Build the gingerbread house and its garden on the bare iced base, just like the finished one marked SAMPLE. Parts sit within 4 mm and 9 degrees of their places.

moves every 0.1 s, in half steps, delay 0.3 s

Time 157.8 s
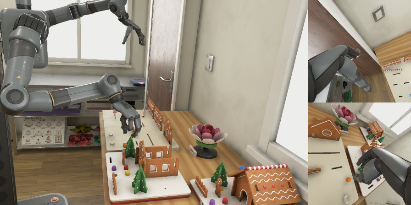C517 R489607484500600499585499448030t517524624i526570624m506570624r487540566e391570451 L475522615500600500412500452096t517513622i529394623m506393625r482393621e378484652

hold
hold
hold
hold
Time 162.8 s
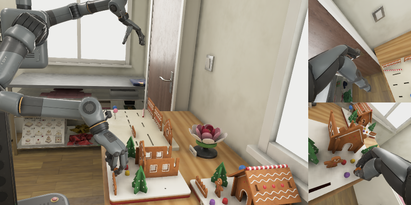C517 R482618433499600499586500448007t517536624i525561625m506558625r486542556e371565448 L476522615500600500412500452096t517513622i529394623m506393625r482393621e378484652

R498500502
R496504501
R494506501
R494506501
R498506502
R500506500
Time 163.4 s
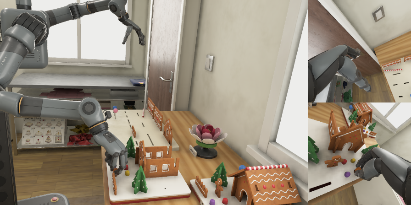C517 R482619433500600499586500448007t517536624i525561625m506558625r486542556e371565448 L476522615500600500412500452096t517513622i529394623m506393625r482393621e378484652

R500508500
R500508500
R500506500
hold
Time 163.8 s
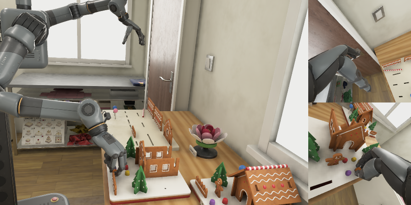C517 R481620433499600499586500448007t517536624i525561625m506558625r486542556e370566448 L476522615500600500412500452096t517513622i529394623m506393625r482393621e378484652

hold
R500500500t500503499i500498499m500498499
R500498500t500499500i500499500m500499500
R500496500i500501500m500501500
Rt500499500i500502500m500502500
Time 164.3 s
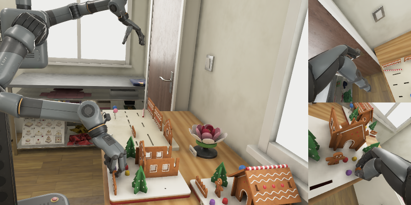C517 R481621433500600499586500448007t517536624i525561625m506559625r486542556e370566449 L475522615500600500412500452096t517513622i529394623m506393625r482393621e378484652

R500496500t500498500i500503500m500503500
Rt500497500i500503500m500503500
R500498500t500493500i501506500m500506500r500499504
Ri500503500r500499505
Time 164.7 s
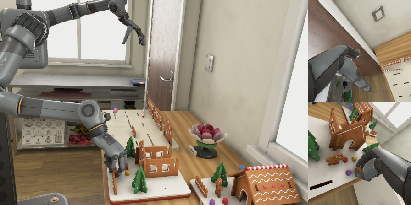C517 R481621433499600499586500448010t517534624i525563625m506560625r486542556e370566449 L476522615500600500412500452096t517513622i529394623m506393625r482393621e378484652

Ri500501500r500499505
Rr500499506
R500498500r500499505
R500488500e499492492
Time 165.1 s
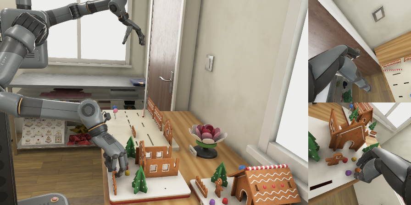C517 R481621433499600499586500448022t517528624i525567625m506566625r487541560e370566449 L476522615500600500412500452096t517513622i529394623m506393625r482393621e378484652

R500474500r500500502
R500454500500496500500
R502434502500492500500
R507416509500488500500
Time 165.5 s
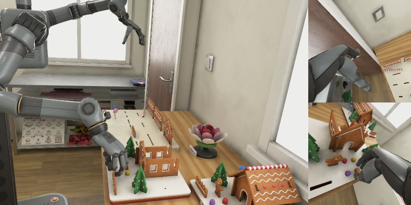C517 R481619433500600499586500448023t517527624i525566625m506567625r487540566e370565448 L476522615500600500412500452096t517513622i529394623m506393625r482393621e378484652

R514406514500484500500t500501500
R527408526500482500500i500499500m500498500
R537420539500482500500e542476469
R547444553500482500500i500499500m500499500
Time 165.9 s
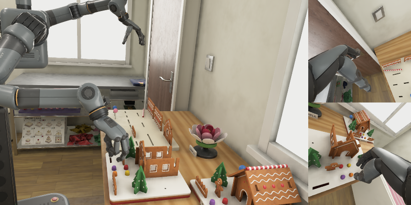C517 R483603434500600499589500454023t517527624i525566625m506567625r487540567e370561443 L475522615500600500412500452096t517513622i529394623m506393625r482393621e378484652

R554468566500482500500
R556494576500482500500
R554512582500482500500
R547520587500482500500
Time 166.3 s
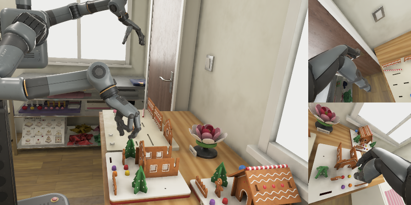C517 R492588444500600499594499467020t517528624i525565625m506565625r487540567e379556437 L475522615500600500412500452096t517513622i529394623m506393625r482393621e378484652

R538524590502480500500
R528526593502480498500e545508514
R519526595500482498500
R509526596500482500500
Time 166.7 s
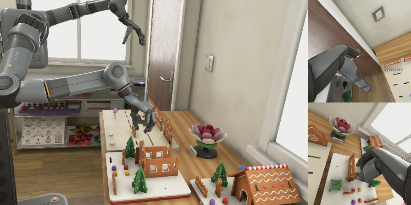C517 R503591462500600499598500481020t517528624i525565625m506565625r487540567e393558438 L476522615500600500412500452096t517513622i529394623m506393625r482393621e378484652

R499526597502482500500
R487526595502480498500
R479524594500480498500
R469524595500482500500
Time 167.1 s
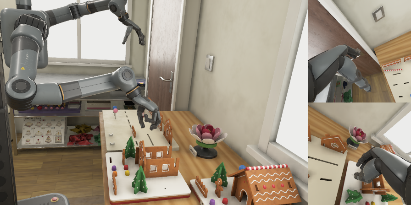C517 R507597483500600499600500495020t517528624i525565625m506565625r487540567e402560442 L476522615500600500412500452096t517513622i529394623m506393625r482393621e378484652

R463524592500482500500
R456526587502482500500
R453526582502482500500e498514516
R454526571502484500500
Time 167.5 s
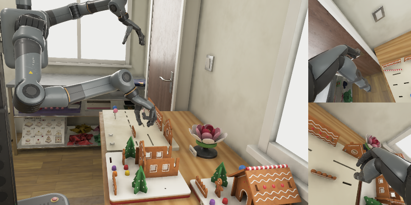C517 R502602504500600499600500509020t517528624i525565625m506565625r487540567e405565448 L476522615500600500412500452096t517513622i529394623m506393625r482393621e378484652

R460526557500488500500
R473524537500492500500
R485520520
R493512507
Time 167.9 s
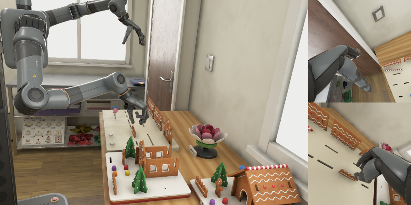C517 R493608521501600499598500522020t517528624i525565625m506565625r487540567e405568452 L475522616500600500412500452096t517513622i529394623m506393625r482393621e378484652

hold
hold
hold
hold
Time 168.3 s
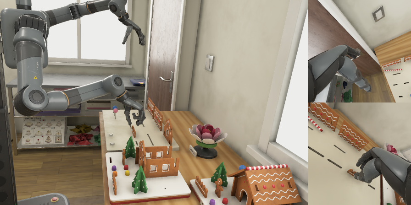C517 R490612525501600499597499524020t517528624i525565625m506565625r487540567e404570454 L476522615500600500412500452096t517513622i529394623m506393625r482393621e378484652

R500512498
R498524498t500503500i500497500m500497500
R498532500t500505500i500495500m500495500
R500536500t500505500m500495500
R500532500t500505500i500495500m500495500
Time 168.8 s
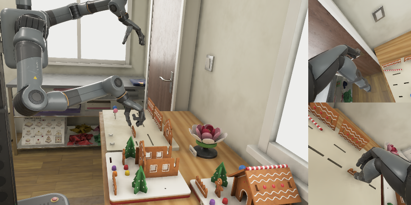C517 R490613525501600499597500524020t517528624i525565625m506565625r487540567e404570454 L475522615500600500412500452096t517513622i529394623m506393625r482393621e378484652

R500522500t500505500i500495500m500495500
R500510500t500505500i500495500m500494500
Rt500505500i499494500m500494500
R500500500t500500499i499494500m500499500
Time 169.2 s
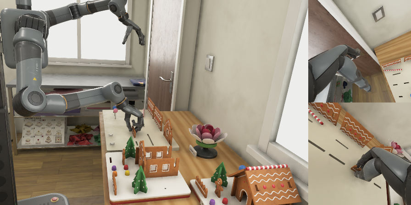C517 R490621525500600499597500524008t517534624i525559625m506559625r487540567e402571455 L476522615500600500412500452096t517513622i529394623m506393625r482393621e378484652

Rt500505498i500498499m500498498
Rt501509497i500498498m500496497r500500498
Rt501513496i500497497m500495497r500500497
R500498500i500496498
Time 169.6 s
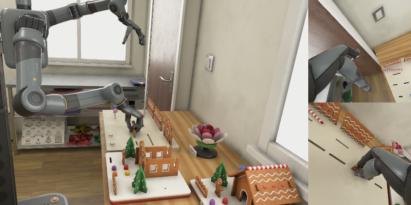C517 R490621525501600499597500524003t517535624i524555626m506556625r487540567e402572455 L475522615500600500412500452096t517513622i529394623m506393625r482393621e378484652

R500490500r500500497
R500478500r500500497
R507466495i500495498r500500497
R518458484
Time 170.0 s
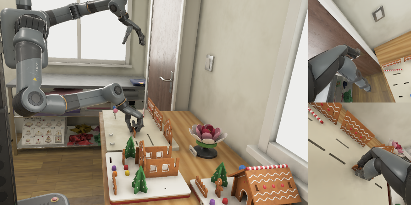C517 R490621525500600499597500524002t517538623i524556624m506556625r487540564e402572455 L476522615500600500412500452096t517513622i529394623m506393625r482393621e378484652

R537456463r500500497
R556458445e530470472
R566462432e530464470
R569468424500500498500t502510497r500501498e524466471
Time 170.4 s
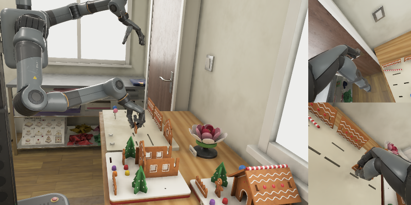C517 R492614522501600499597500524001t517538623i524556624m506556624r487540561e403570454 L475522616500600500412500452096t517513622i529394623m506393625r482393621e378484652

R561472419
R552472414
R537468408500500498500t501510497r500501499
R517466403
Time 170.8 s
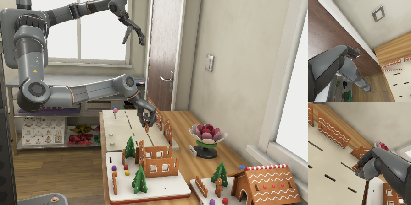C517 R507606507501600500597499524001t517538623i524556624m506556624r487541558e409563448 L476522615500600500412500452096t517513622i529394623m506393625r482393621e378484652

R490466406
R466466411
R442466422
R424470435
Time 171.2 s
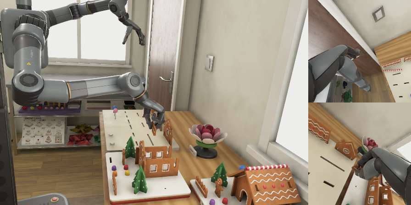C517 R513600489502600500597498524001t517538623i524556624m506556624r487542557e409555440 L476522616500600500412500452096t517513622i529394623m506393625r482393621e378484652

R412478446
R407488455500500498500
R406512463
R411536470
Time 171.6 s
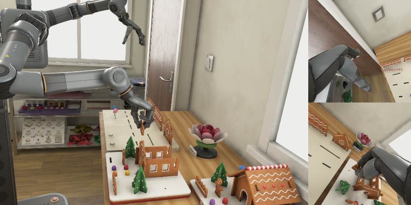C517 R501592472503600500597497524001t517538623i524556624m506556624r487542556e393548432 L476522615500600500412500452096t517513622i529394623m506393625r482393621e378484652

R428562480
R449580487
R471580494
R488568498
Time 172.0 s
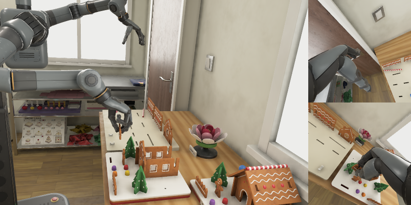C517 R479596462504600500597496524001t517538623i524556624m506556624r487542556e370545431 L475522615500600500412500452096t517513622i529394623m506393625r482393621e378484652

R496546499
R498526500
R498516500
R500510502
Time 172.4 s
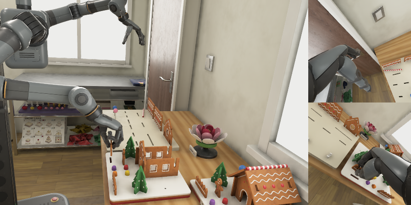C517 R473612461503600500597497524001t517538623i524556624m506556624r487542556e363548436 L476522615500600500412500452096t517513622i529394623m506393625r482393621e378484652

R500506500
R500502500
hold
hold
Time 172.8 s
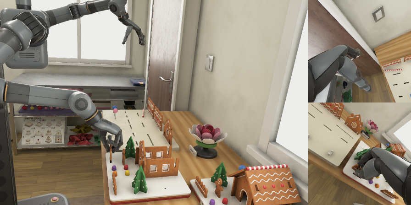C517 R473615461503600500597497524001t517538623i524556624m506556624r487542556e363550437 L475522615500600500412500452096t517513622i529394623m506393625r482393621e378484652

hold
R500500500500498502500
R500504498497494504500
R500508498497492506500
R500508500497494504500
R500508502
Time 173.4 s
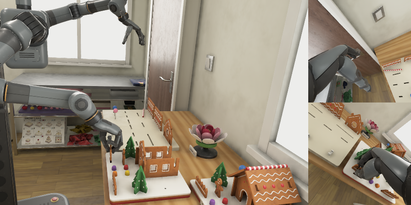C517 R473615461503600500597497525001t517538623i524556624m506556624r487542556e363550437 L475522615500600500412500452096t517513622i529394623m506393625r482393621e378484652

R500508500
R498508500
R498508500
R500508500
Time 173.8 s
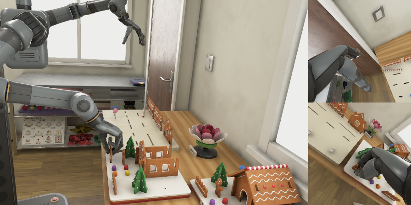C517 R473617461500600498596500529001t517538623i524556624m506556624r487542556e365549435 L476522615500600500412500452096t517513622i529394623m506393625r482393621e378484652

R500508500
R500508500
R500508500
R500506500
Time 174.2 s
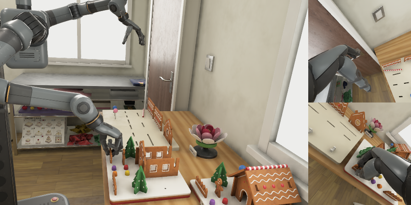C517 R473619461500600498596500529001t517538623i524556624m506556624r487542556e365550436 L475522615500600500412500452096t517513622i529394623m506393625r482393621e378484652

hold
hold
Rt500507498i500496499m500496499r500501500
Rt500502499i500498499m500499499r500501500
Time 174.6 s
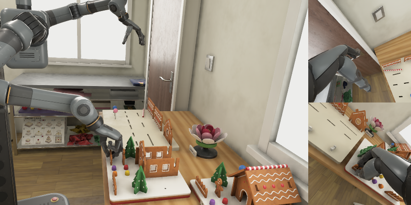C517 R473621461500600498596500529001t517538623i524556624m506556624r487542556e366550436 L476522615500600500412500452096t517513622i529394623m506393625r482393621e378484652

R500498500t500499500i500501500m500501500r500499500
Rt500499500r500499500
R500498500t500499500i500502500m500502500
Rt500498500i500503500m500503500
Rt500494500i501506500m500506500r500500502
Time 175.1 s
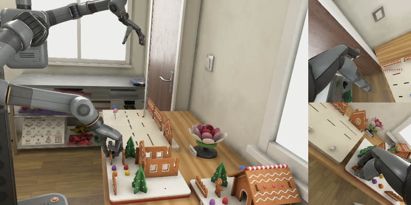C517 R473621461500600498596500529004t517536624i524557624m506557625r487542556e366550436 L475522615500600500412500452096t517513622i529394623m506393625r482393621e378484652

Rt500493500i501506500m500507500r500499505
Rr500499507
Rr500498506
R500498500r500499505
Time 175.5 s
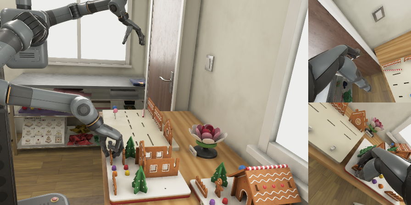C517 R473620461500600498596500529012t517533624i525562624m506561625r487542557e366550436 L475522615500600500412500452096t517513622i529394623m506393625r482393621e378484652

R500488500r500500503
R500474500
R502452500r500500501
R506432501
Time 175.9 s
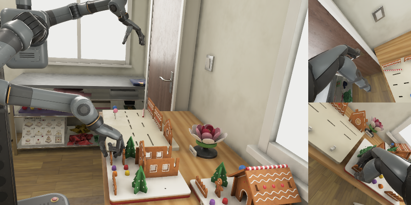C517 R473620461500600498596500529019t517529624i525565624m506565625r487540564e366550436 L476522615500600500412500452096t517513622i529394623m506393625r482393621e378484652

R518418500
R533412498
R555420497500502502500
R575436500
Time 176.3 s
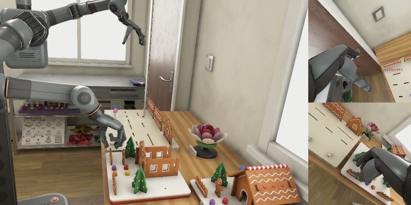C517 R474610461501600498596500529020t517529624i525565624m506565625r487540566e365546433 L475522615500600500412500452096t517513622i529394623m506393625r482393621e378484652

R590458506
R597478513
R598492523500502498500
R594496533e599502513
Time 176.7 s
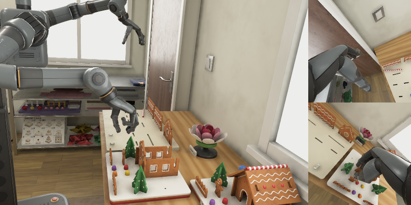C517 R488592461500600498596501528020t517529624i525565624m506565625r487540566e376542429 L475522615500600500412500452096t517513622i529394623m506393625r482393621e378484652

R591496544500502498500
R583498558
R573500570500502498500
R562498581
